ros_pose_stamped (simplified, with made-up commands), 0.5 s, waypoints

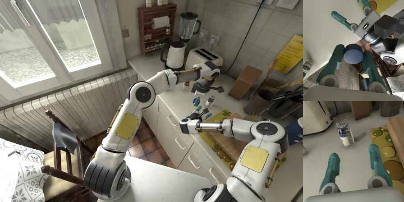R 538 -180 69, 81 -54 -21, -56 -83 0, 56. L 506 -105 184, 1 -1 -100, -99 17 -1, 34. Camera 19 19 694, 63 17 -76, 26 -97 0
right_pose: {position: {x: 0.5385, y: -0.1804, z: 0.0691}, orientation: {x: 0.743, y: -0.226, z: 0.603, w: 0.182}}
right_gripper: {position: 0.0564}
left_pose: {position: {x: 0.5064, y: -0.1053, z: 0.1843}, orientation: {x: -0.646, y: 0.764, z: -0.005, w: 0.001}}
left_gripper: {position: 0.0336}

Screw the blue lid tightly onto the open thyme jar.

right_pose: {position: {x: 0.5386, y: -0.1803, z: 0.0691}, orientation: {x: 0.744, y: -0.225, z: 0.603, w: 0.179}}
left_pose: {position: {x: 0.4727, y: -0.1045, z: 0.2078}, orientation: {x: -0.758, y: 0.652, z: 0.000, w: -0.003}}
left_gripper: {position: 0.0240}
